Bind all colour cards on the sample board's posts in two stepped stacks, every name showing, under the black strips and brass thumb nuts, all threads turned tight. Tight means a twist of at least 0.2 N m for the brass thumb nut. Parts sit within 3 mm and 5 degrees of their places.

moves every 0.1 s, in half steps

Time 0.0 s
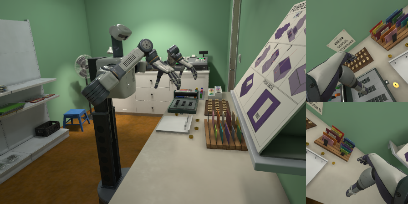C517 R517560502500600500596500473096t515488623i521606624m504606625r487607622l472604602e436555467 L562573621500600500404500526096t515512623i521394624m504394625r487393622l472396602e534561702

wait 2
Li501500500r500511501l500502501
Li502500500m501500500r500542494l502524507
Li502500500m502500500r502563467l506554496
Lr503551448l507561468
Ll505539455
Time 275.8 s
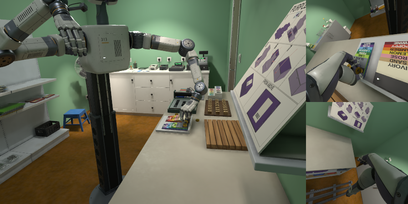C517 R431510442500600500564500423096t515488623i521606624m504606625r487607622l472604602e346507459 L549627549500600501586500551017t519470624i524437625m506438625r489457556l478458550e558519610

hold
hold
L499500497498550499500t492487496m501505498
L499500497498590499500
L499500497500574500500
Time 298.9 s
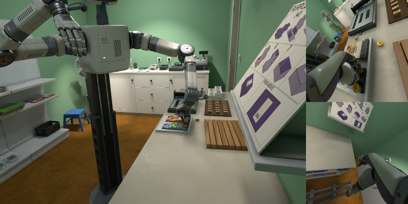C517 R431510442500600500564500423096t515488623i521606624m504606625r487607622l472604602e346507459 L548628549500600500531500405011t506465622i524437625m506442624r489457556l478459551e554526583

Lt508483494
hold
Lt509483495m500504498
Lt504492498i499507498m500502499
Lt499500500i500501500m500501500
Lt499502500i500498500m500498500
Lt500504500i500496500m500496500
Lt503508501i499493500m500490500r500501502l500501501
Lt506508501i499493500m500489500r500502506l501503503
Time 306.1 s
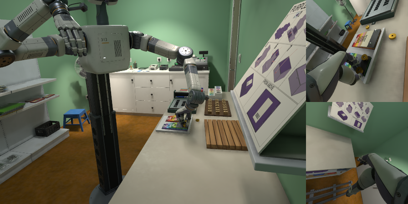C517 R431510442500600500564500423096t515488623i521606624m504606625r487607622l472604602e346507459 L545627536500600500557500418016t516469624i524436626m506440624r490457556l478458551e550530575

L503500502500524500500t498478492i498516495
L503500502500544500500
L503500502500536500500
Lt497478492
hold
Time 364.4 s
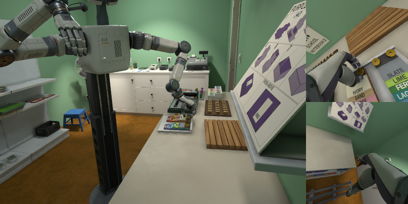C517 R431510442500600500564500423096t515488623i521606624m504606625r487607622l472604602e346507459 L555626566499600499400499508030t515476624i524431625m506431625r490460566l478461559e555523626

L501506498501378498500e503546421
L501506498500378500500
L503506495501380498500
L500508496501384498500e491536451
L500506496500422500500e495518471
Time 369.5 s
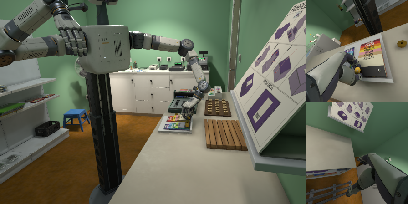C517 R431510441500600500564500423096t515488623i521606624m504606625r487607622l472604602e346507459 L555628566500600500597500523017t516469624i524438625m506436625r490457555l478458551e558519616

hold
L503498492500500500500
hold
hold
L500498493500542500500
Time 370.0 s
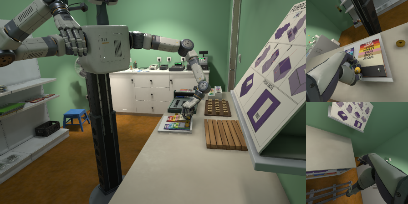C517 R431510442500600500564500423096t515488623i521606624m504606625r487607622l472604602e346507459 L555628566500600501598500522017t515469624i524438625m506436625r490457555l478458551e558519615

L500498493500586500500
L500498493500610500500
L500498493500604500500
L500498493500570500500
hold
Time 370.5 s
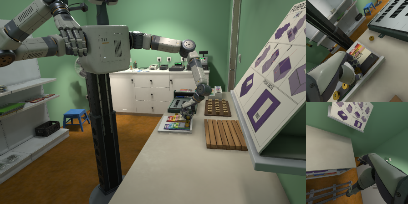C517 R431510441500600500564500423096t515488623i521606624m504606625r487607622l472604602e346507459 L555628566500600500586500449017t516469624i524438625m506436625r490457555l478458551e558520601

hold
L497498493500500500500
hold
hold
hold
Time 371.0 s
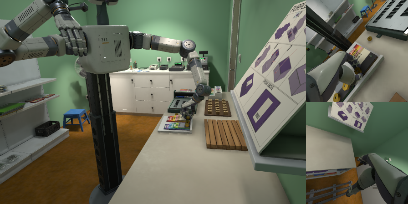C517 R432510442500600500564500423096t515488623i521606624m504606625r487607622l472604602e346507459 L555628566500600500585500447017t516469624i524438625m506436625r490457555l478458551e558520600

hold
Lt497494499i499502500m500504499
Lt500499500i499500500m500501500
Lt500502500i500498500m500498500
Lt500504500i500496500m500496500
Lt499510500i501490500m500490500r500501502l500501501
Lt498510500i500489500r501504503l501502505
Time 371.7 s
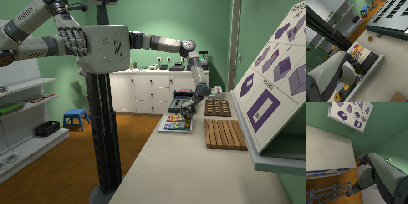C517 R431510442500600500564500423096t515488623i521606624m504606625r487607622l472604602e346507459 L555628565500600500585500447027t516474624i524433625m506431625r490457556l478458551e558520600

Lt499506500i500492500m500495500r500501505l500501503
Lt499502500i499498500r500501504l501501506
Lr500500506l501501504
Lr500501505
Lr500500504l500500502
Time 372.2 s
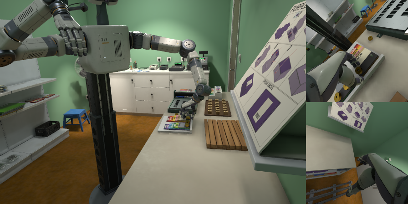C517 R431510442500600500564500423096t515488623i521606624m504606625r487607622l472604602e346507459 L555628565500600500585500447039t515480624i524426625m506426625r490460564l479461558e558520600

Lr500500502l500500501
L500488500
L501468503
L494460525500488500500
L479468563500464500500e502478594
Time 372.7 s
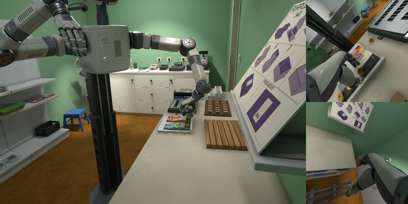C517 R431510441500600500564500423096t515488623i521606624m504606625r487607622l472604602e346507459 L555623567501600500586500449039t515480624i523426625m506426625r490460566l478461559e559516604

L466482597500446500500e488488642
L463492614500440500500
L463498621499440502500
L460500622499440502500
L464512608500454500500
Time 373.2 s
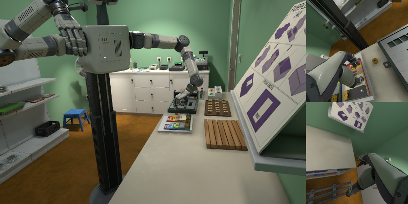C517 R431510442500600500564500423096t515488623i521606624m504606625r487607622l472604602e346506459 L545620594500600500600500497039t515480624i523426625m506426625r490460566l478461559e552512639

L468534591500474500500
L478550560
L491552530
L501538506
L501520498
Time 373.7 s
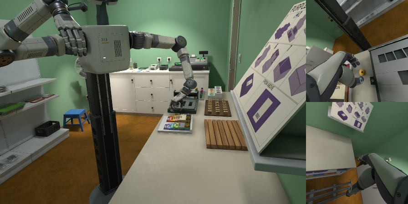C517 R431510442500600500564500423096t515488623i521606624m504606625r487607622l472604602e346506459 L540630608500600500600500509039t515480624i523426625m506426625r490460566l478461559e549513644

hold
hold
L499498502
hold
hold
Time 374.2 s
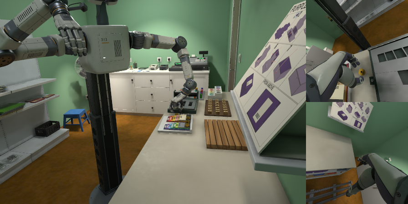C517 R431510442500600500564500423096t515488623i521606624m504606625r487607622l472604602e346506459 L540631608500600500600500508039t515480624i523426625m506426625r490460566l478461559e550513644

hold
hold
Le505496492
hold
Le509490487
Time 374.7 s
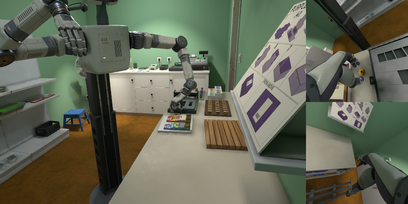C517 R431510442500600500564500423096t515488623i521606624m504606625r487607622l472604602e346507459 L540631608500600500600500508039t515480624i523426625m506426625r490460566l478461559e550513643

L500504500t500494500i500505500m500506500
L501518498t500488500i500511500m500512500e514500471
L497534501i500512500m500511500
L501532498t500497499i500501499m500501499
L500520500t501493498i500503499m500503498r500500498l501500499
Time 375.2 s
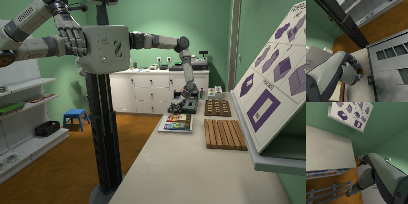C517 R431510442500600500564500423096t515488623i521606624m504606625r487607622l472604602e346507459 L540636608500600500600500508021t515472624i524436625m506436625r490460566l478461559e553514636

L500510500r500500497l501500497
Lt500492498i499505499m500505499
Lt500491498r500500497
Lt500490498i499504499m500504499r500500497l500500498
Lt501488497i500505499m500505499l500500498
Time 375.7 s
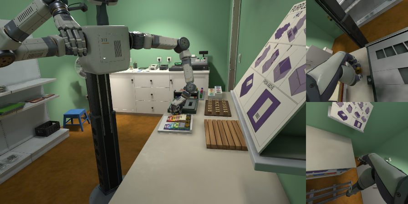C517 R431510442500600500564500423096t515488623i521606624m504606625r487607622l472604602e346507459 L540637608500600500600500508019t515470624i523436625m506437624r490460562l479461556e553515636

Lt501487497r500500497l500499498
hold
Li499506499m500506498r500499497l500499498
L499494502
L499484502502494501500
